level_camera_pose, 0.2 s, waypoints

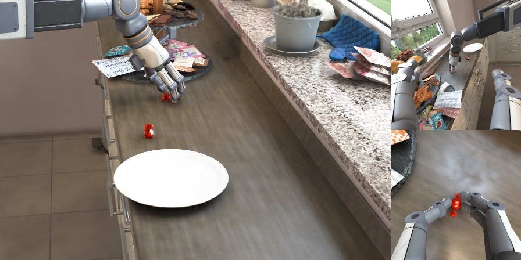R -41 575 1353, 43 88 18, 63 -15 -76, 13, tips 0 -15 145, 12 14 146, -12 15 147. L -317 342 1534, 64 19 -74, -75 36 -56, 126, tips 0 75 145, 12 -74 147, -12 -74 147. Camera 595, 1 44 90, 100 -2 0
R490644588543588518563485424013t500500500i500500500m500500500 L421586634564519426425536444126t500500500i500500500m500500500

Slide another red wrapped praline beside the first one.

R490643583542589519565485426000t500505499i500497499m500495499
